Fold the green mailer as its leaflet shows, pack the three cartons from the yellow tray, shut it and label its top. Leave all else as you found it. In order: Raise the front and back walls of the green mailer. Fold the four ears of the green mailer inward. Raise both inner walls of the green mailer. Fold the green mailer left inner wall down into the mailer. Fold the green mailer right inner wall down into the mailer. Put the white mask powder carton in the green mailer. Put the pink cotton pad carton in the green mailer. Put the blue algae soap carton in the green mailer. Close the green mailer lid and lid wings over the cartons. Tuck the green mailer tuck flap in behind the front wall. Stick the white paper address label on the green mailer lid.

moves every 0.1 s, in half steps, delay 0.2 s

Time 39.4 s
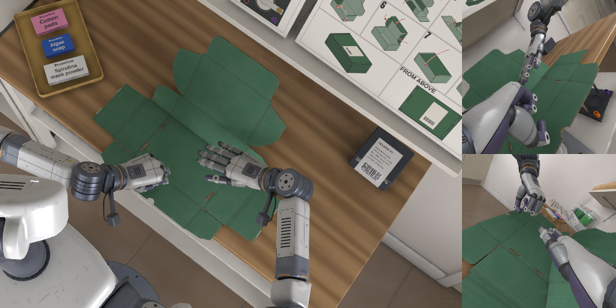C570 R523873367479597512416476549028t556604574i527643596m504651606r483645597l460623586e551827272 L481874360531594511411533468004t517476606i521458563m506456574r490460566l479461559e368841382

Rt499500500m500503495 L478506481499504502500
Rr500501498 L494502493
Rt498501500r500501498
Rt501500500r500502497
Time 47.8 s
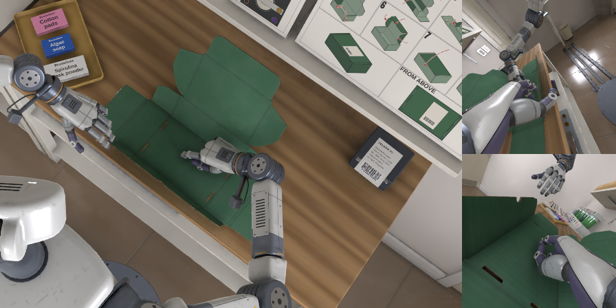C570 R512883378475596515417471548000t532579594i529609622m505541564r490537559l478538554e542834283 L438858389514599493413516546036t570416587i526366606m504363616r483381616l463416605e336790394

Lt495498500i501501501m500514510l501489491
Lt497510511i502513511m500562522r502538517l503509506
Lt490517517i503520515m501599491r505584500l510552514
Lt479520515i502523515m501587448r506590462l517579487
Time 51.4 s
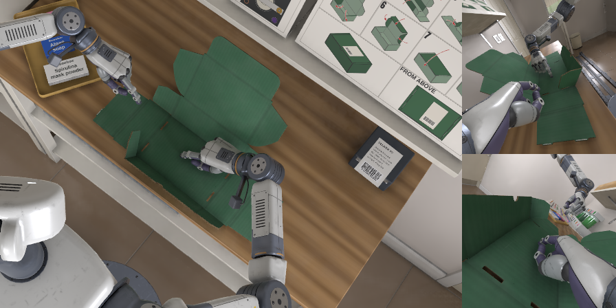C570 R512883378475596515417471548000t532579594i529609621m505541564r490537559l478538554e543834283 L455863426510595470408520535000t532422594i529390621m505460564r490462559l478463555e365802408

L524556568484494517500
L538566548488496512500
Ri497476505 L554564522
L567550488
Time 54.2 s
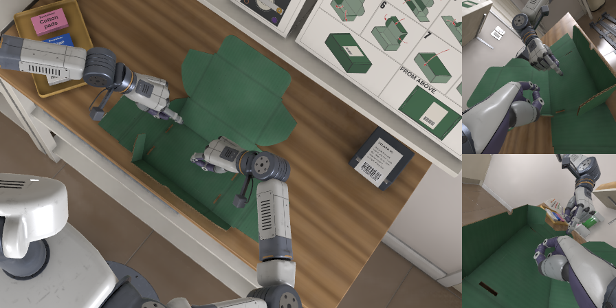C570 R517872371479597513417475550000t532578594i526590626m505541564r490537559l478538554e549828274 L481858404514599509407510535000t532422594i529390621m505460564r490462559l478463555e373797412

R540454406501512503500i501511497 L507504466489532515500
R536460406501514503500 L508510468490530513500
R527472400501516503500 L515532472494520508500
R516484396501516503500 L520560474498510504500
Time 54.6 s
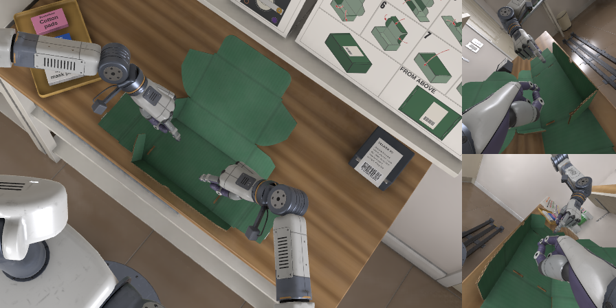C570 R525863351480597516422474558000t532578594i528609622m505541564r490537559l478538554e555820251 L482859396505600499416505555000t532422594i529390621m505460564r490462559l478463555e381798413

R506496389502518505500 L523578478
R501504391502518505500 L523578482e533534491
R499506425501512503500 L517566488e527524493
R499502469 L510554493500500500500e517522492
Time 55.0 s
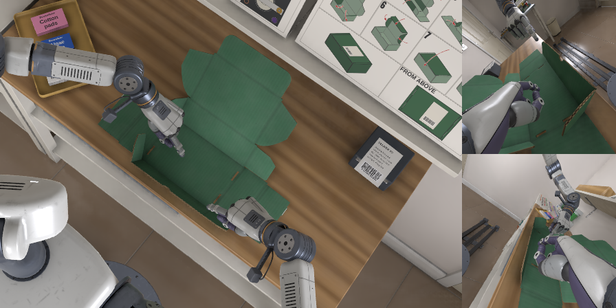C570 R528861329480596520431472567000t532578594i528609622m505541564r490537559l478538554e554805226 L487873391503600498419504558000t532422594i529390621m505460564r490462559l478463555e389805412

L499544502
R500502504500500500500 L493536510
L490530507
L492526503i498504502
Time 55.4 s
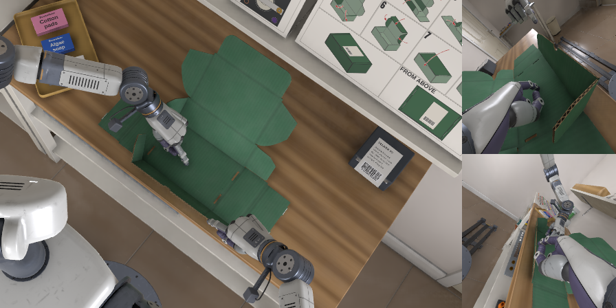C570 R527861325480596521433471568000t532578594i528609622m505541564r490537559l478538554e553800223 L488880391505600497419506558000t532422594i531385619m505460564r490462559l478463555e390809410

hold
R504502502 Li498507503
Li498509504
Li498510505
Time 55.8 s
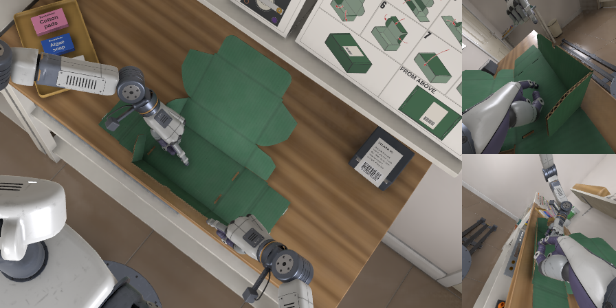C570 R527861325480596521433471568000t532578594i528609622m505541564r490537559l478538554e553800223 L487881391507600495419508558000t532422594i530382617m505460564r490462559l478463555e389810410

Li498512505
R504502502 Li498513506
Li498513506
Li497515506
Li497517506
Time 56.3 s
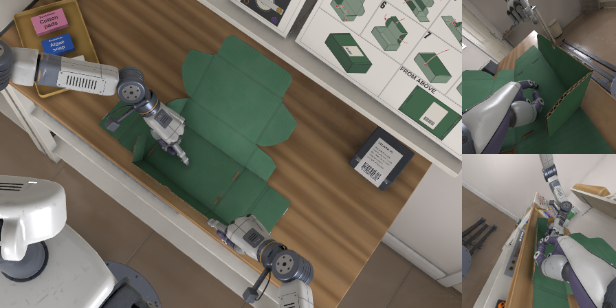C570 R527861325480596521433471568000t532578594i528609622m505541564r490537559l478538554e553800223 L487881391507600495419508558000t532422594i530383618m505460564r490462559l478463555e389810410

Li497518506
R509514495
R521542477499498502500 Li497521507
R529568469499496502500 Li497521507
R525578489 Li497522507
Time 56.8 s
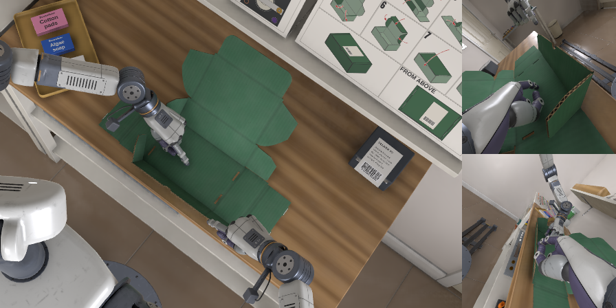C570 R528863324480596521433471568000t532578594i528609622m505541564r490537559l478538554e553801222 L488881391507600495419509558000t532422594i529384619m505460564r490462559l478463555e389810410

R520564514e495546522 Li497521507
R527528532 Li497522506
R537496541 L493524506i497523506
R535478549
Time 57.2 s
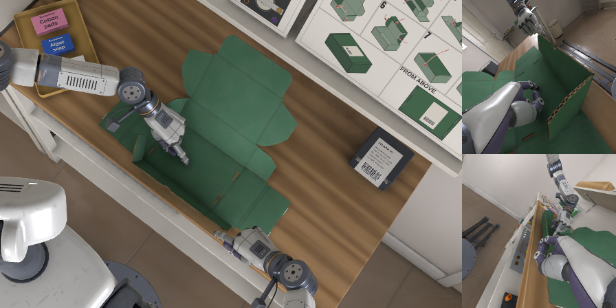C570 R533876322479596521432470567000t532578594i528609622m505541564r490537559l478538554e551808225 L488881390507600495419509558000t532422594i529386620m505460564r490462559l478463555e389810410

R526474554 Li497524506
R512474560i500501499
R497480565 Li497524506
R482486564
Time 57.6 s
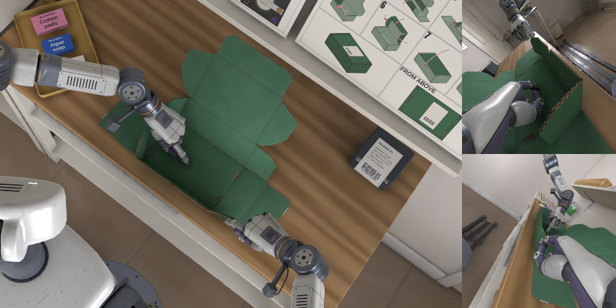C570 R539872332479596520432471567000t532578594i529609622m505541564r490537559l478538554e553813233 L488880390507600495419509558000t532422594i529388620m505460564r490462559l478463555e389810410

R467494558i500503499 Li497524506
R455502550 Li497524506
R447510540i500503499e499516526 Li497525506
R441518524i500503499
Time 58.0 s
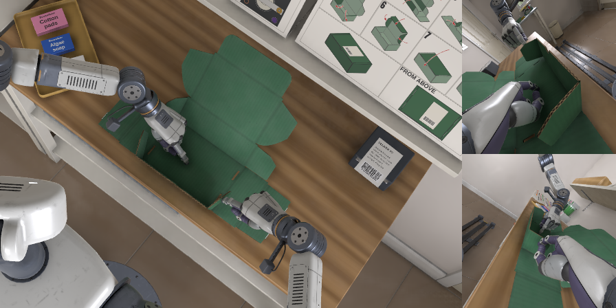C570 R534869344479596520432471567000t532578594i529608622m505541564r490537559l478538554e553819242 L488880390508600495419509558000t532422594i529389621m505460564r490462559l478463555e389810410

R450504513i500503499
R480462504
R523432502496502500500
R571442499489504504500
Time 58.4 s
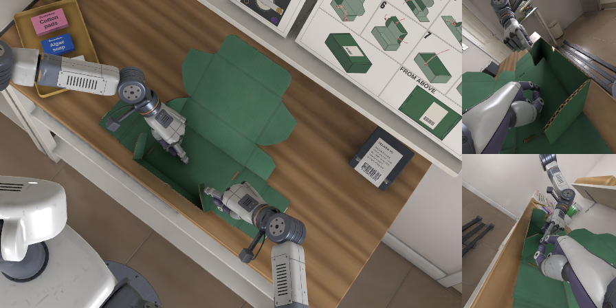C570 R523870348479596520432471567000t532578594i528611621m505541564r490537559l478538554e553819244 L488880390508600494419509558000t532422594i529390621m505460564r490462559l478463555e389810410

R605466497484506506500i500499500
R626488498481508507500i500498501 Li498524505
R630504504478508510500
R623526518474510514500 Li498524505
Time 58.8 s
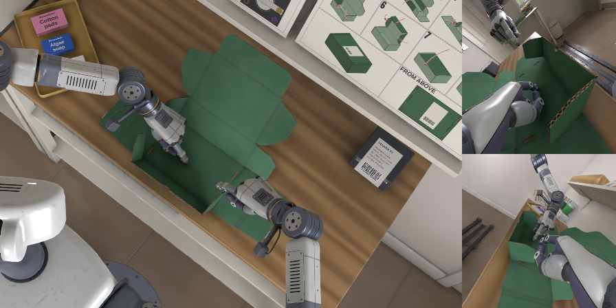C570 R539859346477596513435475571000t532578594i529611621m505541564r490537559l478538554e557814246 L488880390508600495419509558000t532422594i528390621m505460564r490462559l478463555e389810410

R609544530473510516500
R585552534476508515500
R569550536479506512500
R558548533480504511500
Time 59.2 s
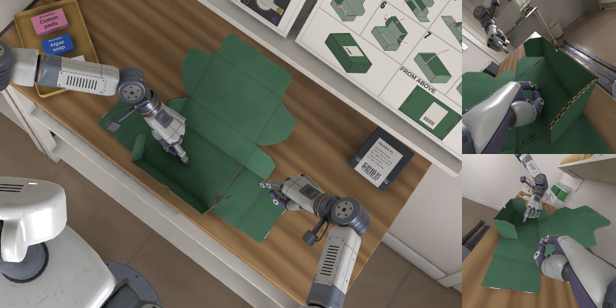C570 R563865349467594499442481579000t532578594i529610622m505541564r490537559l478538554e558817265 L488880390508600495419509558000t532422594i529390621m505460564r490462559l478463555e389810410

R541544532486504507500
R520542533492502503500
R509540533496500500500
R508540532496500500500
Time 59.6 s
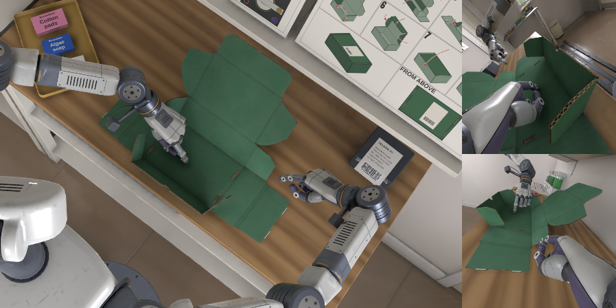C570 R572873355460591490446485583000t532578594i529610622m505541564r490537559l478538554e555816286 L488880391508600494419510558000t532422594i529390621m505460564r490462559l478463555e389810410

R492536536
R463530547 Li497523505
R455520537501500498500
R465500509504500495500e518530422
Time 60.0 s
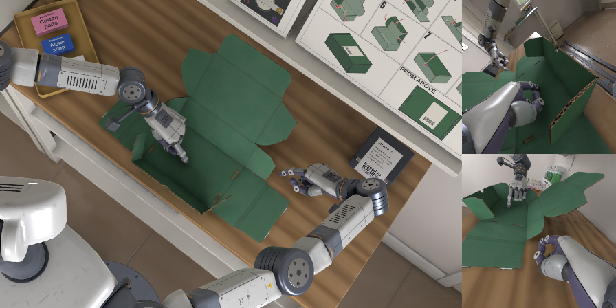C570 R571880361459590488447487583000t532578594i529610622m505541564r490537559l478538554e549815300 L488880391508600494419510558000t532422594i529390621m505460564r490462559l478463555e389810410

R480484482510500493500
R479478473511500494500
R469474471518498490500
R459470470524498487500
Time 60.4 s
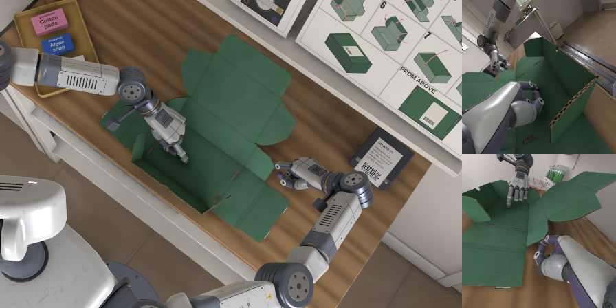C570 R564880362462592492446485583000t532578594i528610622m505541564r490537559l478538554e553820283 L488880390508600494419510558000t532422594i529391622m505460564r490462559l478463555e389810410

R448470479528500482500
R441472491528502477500
R436476506525506474500i501501499
R439480519521512472500
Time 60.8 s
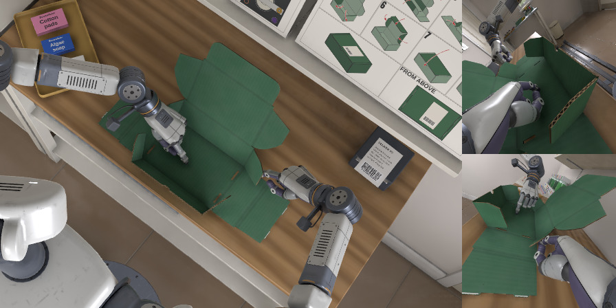C570 R555874358474596508443478579000t532578594i528609622m505541564r490537559l478538554e555822261 L488880390508600494419510558000t532422594i529391622m505460564r490462559l478463555e389810410

R443486529517518472500i502502499
R448490538511522472500
R454498549506526472500 Li497522505
R463498553504526477500i501502499
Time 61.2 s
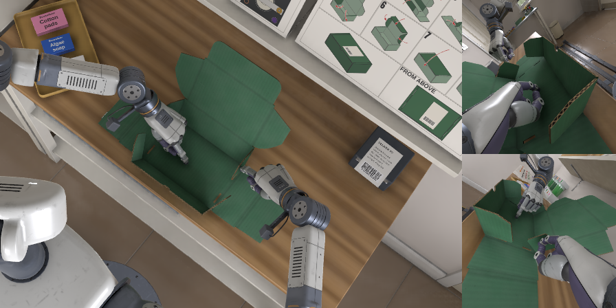C570 R544870361496597522447479582000t532578594i529609622m505541564r490537559l478538554e555820252 L488880390508600494419510558000t532422594i529391622m505460564r490462559l478463555e389810410

R479478537503516488500i500503499
R495456515e509486509 L491524505
R505444502 L496514505508498510500
R504448500497498501500 L500500504
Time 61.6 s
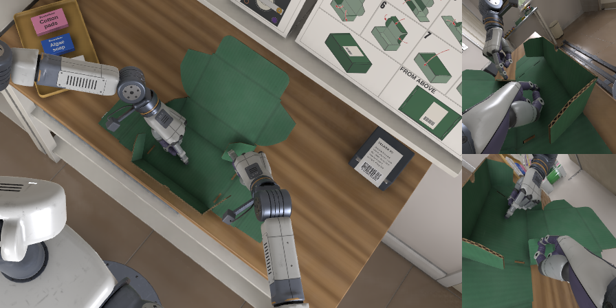C570 R538866369512596524457483588000t532578594i530610621m505541564r490537559l478538554e555821256 L488880390508600494419510558000t532422594i529390621m505460564r490462559l478463555e389810410

R496464498494488504500i499500500 L502482505507498510500
R491484496490478507500i499499501 L502464505506498507500i497519503
R491494491487474509500 L501440503i498512501
R490492489487472509500 L498424505504498502500i501491498
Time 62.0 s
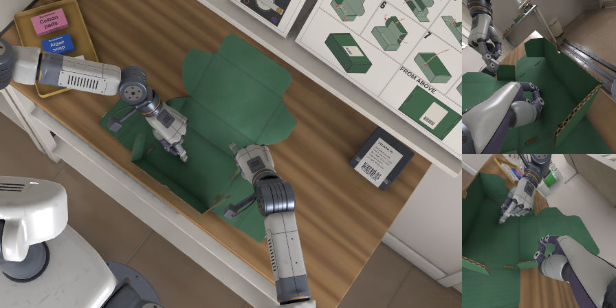C570 R538857369509597523452484586000t532578594i529611621m505541564r490537559l478538554e557817258 L488877391504600496418506557000t532422594i526409626m505460564r490462559l478463555e390807411

R488492488487470509500i500499500 L487426523499494497500i502484497e475460511
R485492489487470509500 L477438542495492496500i502485497
R486494492487472509500 L469444554494490493500i502488497
R488496492488476508500 L469452550494492493500i502492498
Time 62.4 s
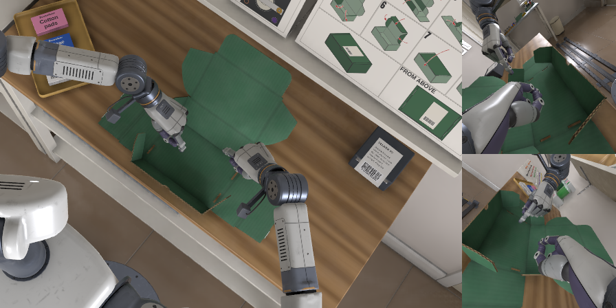C570 R535855366499599514436488576000t532578594i528610622m505541564r490537559l478538554e558815263 L487863394505600497416506554000t532423594i527401624m505460564r490462559l478463555e385800413

R494498495493484506500 L482470531
hold
L503498499
L503500499i500499500
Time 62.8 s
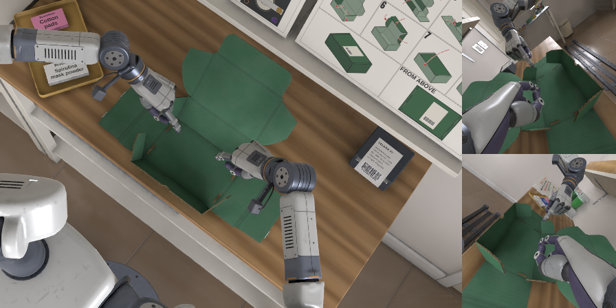C570 R533854365492599507426489567000t532578594i529610621m505541564r490537559l478538554e558815266 L482855402509599494414511551000t532423594i529391622m505460564r490462559l478463555e378798413

hold
hold
R497500501 L497502501
R496500500 L496502498
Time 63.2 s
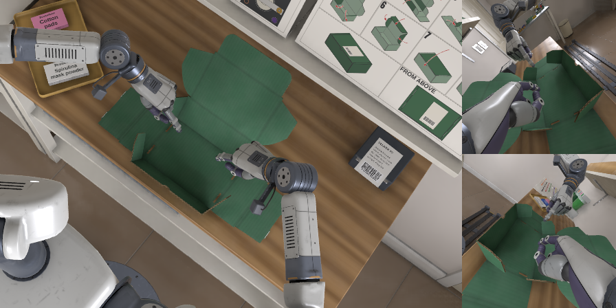C570 R533854365492599507426489567000t532578594i529610621m505541564r490537559l478538554e558815266 L482854402509599494414510551000t532423594i529390622m505460564r490462559l478463555e379798413

R498500499
hold
hold
hold
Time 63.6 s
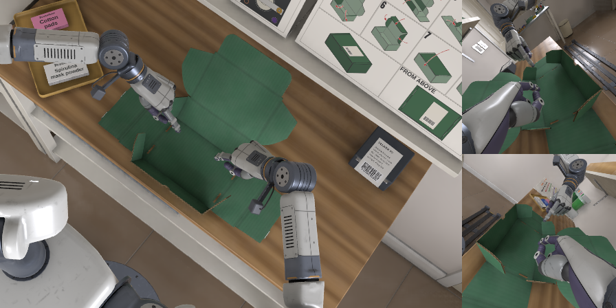C570 R532854365492599507426489567000t532578594i529610621m505541564r490537559l478538554e558815267 L482855402509599494414510551000t532423594i529390622m505460564r490462559l478463555e378798413

Lt500502503i498500500
Lt499518519i495501501m501500502r500500501
Lt494545531i491503502m501499505r500500502l500499501
Lt488572526i491504502m501498507r500499505l500499503
Lt486566511i492504501m500499506l501499502
Lt488547498m500498505l501500502
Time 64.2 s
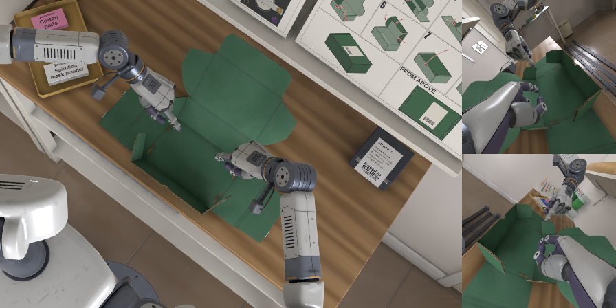C570 R532854365492599507426489567000t532578594i529610621m505541564r490537559l478538554e558815266 L482855402509599494414510551012t529452620i522391623m506459567r490462560l478462555e378798413

Li497501500
Lr500499501l500500501
Lm500499501r500499501l500499501
Lr500499501
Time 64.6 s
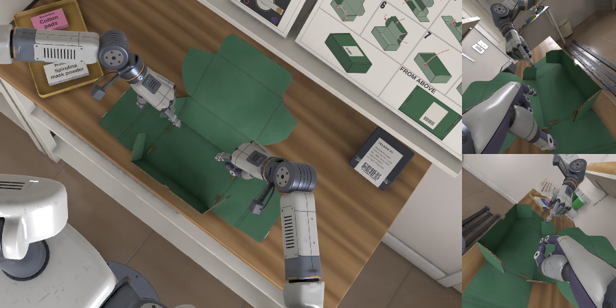C570 R532854365492599507426489567000t532578594i529610621m505541564r490537559l478538554e558815266 L482855402509599494414510551070t516510623i515394624m506457573r490461564l479462558e378798413

Rt500499501 Lr500499501l500499501
Rt500488513i497499501m500500501 Lr500499501
Rt496464528i492498502m501501504r500501501l500500501
Rt490438530i491497502m501500506r500501503l501500502 Lr500500501
Rt487432517i492496501m501502508r500502506l501501504
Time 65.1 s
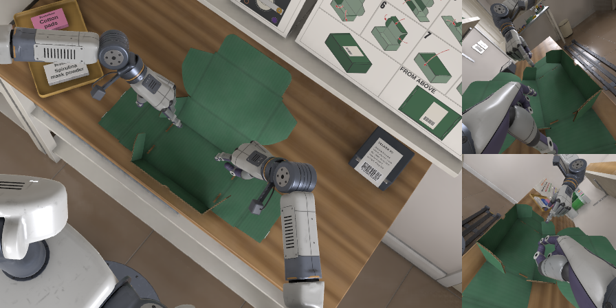C570 R532854365492599507426489567000t533572602i527610622m505541564r490537559l478538554e558815266 L482855402509599494414510551071t515512623i515395624m506456574r490460565l478461559e378798413

Rt487445502i494497501m500503507
Rt491468496
Rt495485496
Rr500501501l500501501
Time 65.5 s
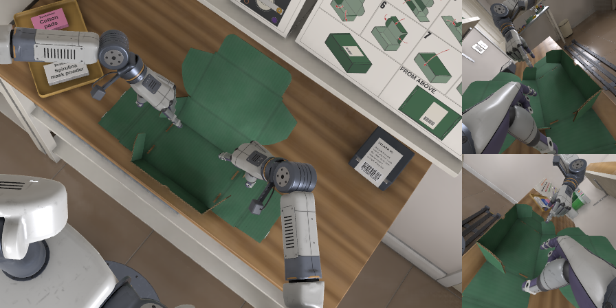C570 R532854365492599507426489567063t518497626i516606624m506543573r490539564l479538558e558815266 L482855402509599494414510551071t515512623i515395624m506456574r490460566l478461559e378798413

hold
Rt500499500
Rr500500501
R504500491t500516501i499484501 L489500504t500485501i500516500
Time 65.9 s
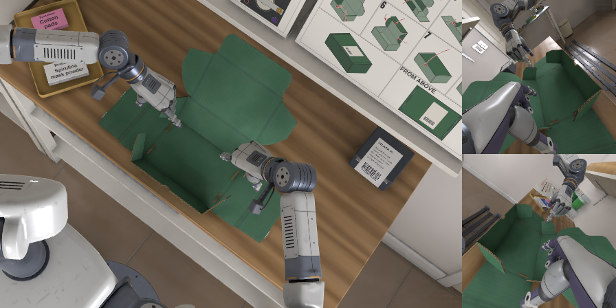C570 R532854365492599507426489567072t515488623i515606624m506544574r490540565l478539559e558815266 L482855402509599494414510551071t515512623i515395624m506456574r490460566l478461559e378798413

R515502476i499483500 L473502507t500483499i500517499
R523504464t500512500i500486495 L460504511t500486497i500514495
R526504461t500507495i501487482 L455504513t500490491i501513483
R525506463500498500500t501511488i501489484 L457506513t501489484i501511485
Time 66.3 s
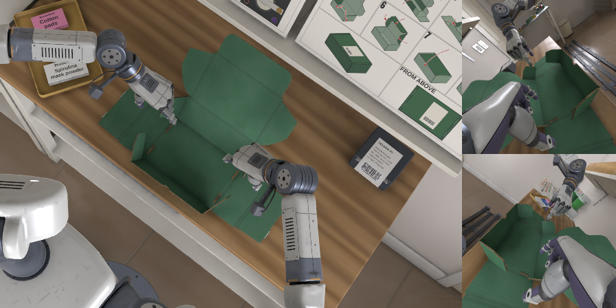C570 R534855361492599507426489567050t515502624i515589624m506544574r490540566l479539559e559814262 L478855403509599494414510551048t515497623i515411623m506456574r490460566l478461559e374797412

R525508463t501511484i502490490 L458508514500502500500t501490486i501510490
R526510466t501509487 L458512514t501489492
R526512466t501510493i501495500 L460512515t500491498i500505500e468490492
R527514468t499502500i500498499 L462514516t500495499i500504500
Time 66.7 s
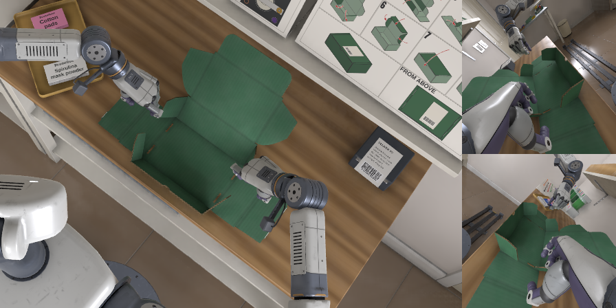C570 R540856354492599507426489566030t516515611i517575608m506544574r490540566l479539559e559813255 L469856406509599495415511551028t517484608i516425608m506456574r490460566l478461559e366797410

R527516468t500507498i501490497m500500498r500500498l500500499 L463516518
R528518471t500502499i500498500m500499500r500500499l501500500 L463518518i500501500
R530520472t501502499r500500501 L465520519
R528522473i500500501r500500501 L465522519t500502500i500502499
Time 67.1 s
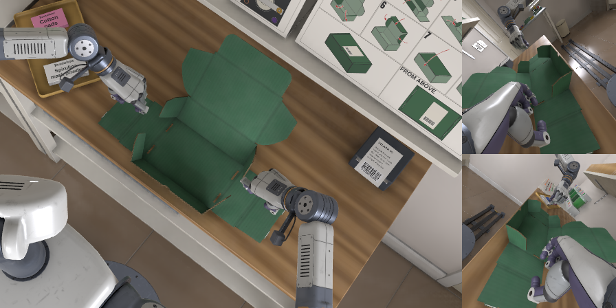C570 R545859347492599507426489566018t516522607i517567606m506544573r490540565l478539559e559812249 L461859409509599495415511551019t517477606i517430608m506456574r490460566l478461559e360796408

R527524475i500501500 L469524521t500497499i501505498m500500498r500500498l501500499
R527528479t500501500i500501500m500501500e500494489 L472526518t500499500i500499500m500501500r499500500l501500500
R523532484 L477530516i499498501m500500501r500500501
R519534487 L481536513i499498501m500500501r500500501l500500501
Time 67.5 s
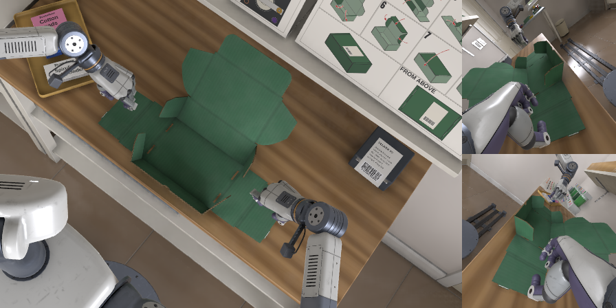C570 R551864342492599507426489566018t517523606i517569607m506543574r490540566l479539559e558811246 L455864413509599494415511551017t517476606i517433606m506456573r490460565l479461559e357797406

R514538489 L486538511
R510540493 L490540507
R504544495 L496544505
R503534499 L497536501
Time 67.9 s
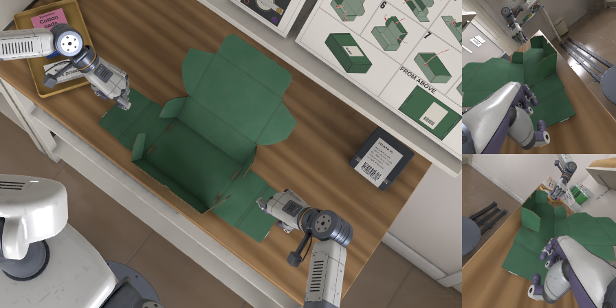C570 R555871339492599507426489566018t517524606i517570607m506544574r490540566l479539559e557813245 L451871416509599494415511551018t517476606i517430608m506456574r490460566l479461560e357800405

R500518500 L500518500
hold
hold
hold
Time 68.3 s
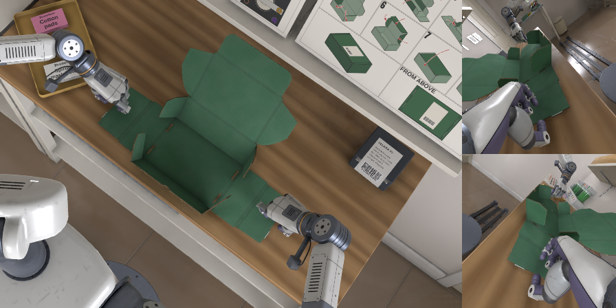C570 R555877339492599507426489566018t517524606i517570607m506544574r490540566l479539559e557815246 L450877416509599494415511551018t517476606i517430608m506456574r490460566l479461560e358802405

hold
hold
R503500499 L500498500
R503498499
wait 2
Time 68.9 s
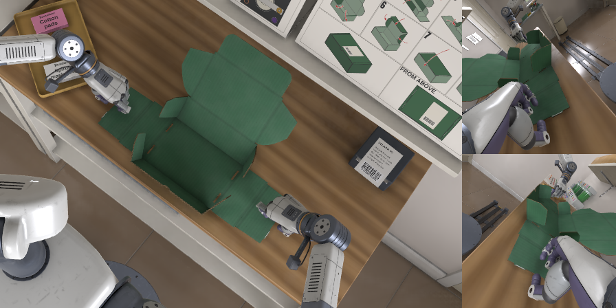C570 R555877339492599507426489566018t517524606i517570607m506544574r490540566l479539559e557815246 L450877416509599494415511551018t517476606i517430608m506456574r490460566l479461560e357802405

L502500501
R499502502 L502502501
R494510504 L502510501500502500500
R490520508 L503520503
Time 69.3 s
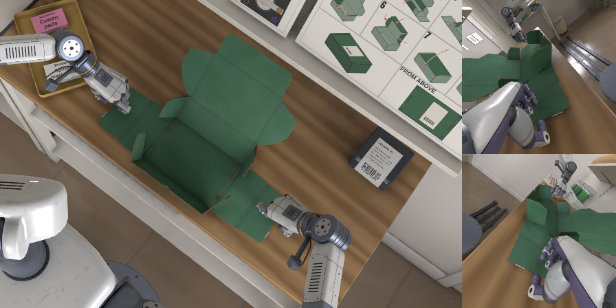C570 R555877339492599507426489566018t517524606i517570607m506544574r490540566l479539559e557815246 L451877416509599494415511551018t517476606i517430608m506456574r490460566l479461560e358802405

R490526508 L504526502
R492526507 L505526498e512506503
R488518508 L510516492
R482508511 L517504488
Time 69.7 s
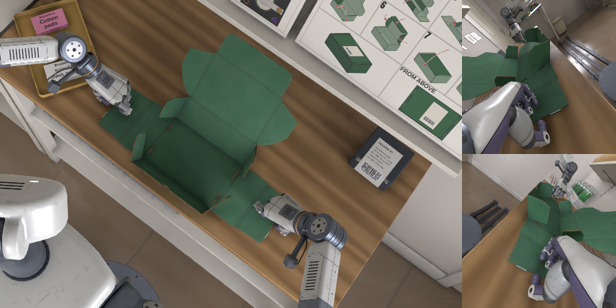C570 R554881340492599507426489566018t517524606i517570607m506544574r490540566l479539559e556817248 L451882416509599494415511552018t517476606i517430608m506456574r490460566l479461560e360804405

R485502509 L514504489
R490502507498500499500 L510502493
R490494507494500495500t500501500 L510494493504500506500t501498500
R490482508488500488500 L510484492509500515500
